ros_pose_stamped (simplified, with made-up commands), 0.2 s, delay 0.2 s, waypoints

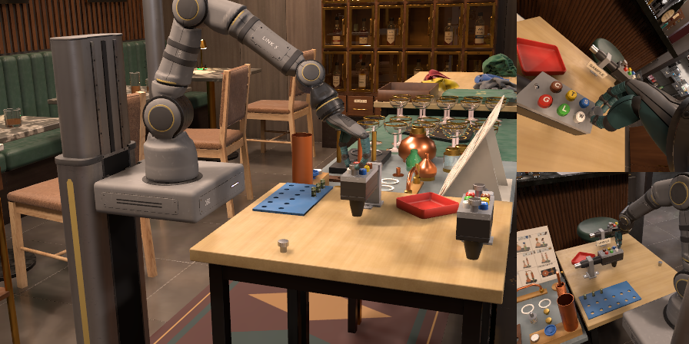R 516 16 140, -1 1 -100, 97 -26 -1, 15, tips 13 26 104, 20 54 105, 5 53 105. Base. Camera 857 -1340 488, -38 89 -25, 92 38 -3
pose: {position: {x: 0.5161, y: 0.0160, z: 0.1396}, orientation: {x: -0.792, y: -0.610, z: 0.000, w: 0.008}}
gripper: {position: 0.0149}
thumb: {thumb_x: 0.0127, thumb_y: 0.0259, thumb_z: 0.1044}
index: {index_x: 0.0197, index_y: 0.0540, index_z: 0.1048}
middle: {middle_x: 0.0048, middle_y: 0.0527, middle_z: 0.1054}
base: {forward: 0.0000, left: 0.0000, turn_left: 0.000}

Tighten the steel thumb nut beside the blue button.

pose: {position: {x: 0.5162, y: 0.0156, z: 0.1395}, orientation: {x: -0.913, y: -0.408, z: 0.001, w: 0.002}}
gripper: {position: 0.0000}
thumb: {thumb_x: 0.0147, thumb_y: 0.0363, thumb_z: 0.1016}
index: {index_x: 0.0190, index_y: 0.0502, index_z: 0.1038}
middle: {middle_x: 0.0047, middle_y: 0.0465, middle_z: 0.1033}
base: {forward: 0.0000, left: 0.0001, turn_left: 0.000}
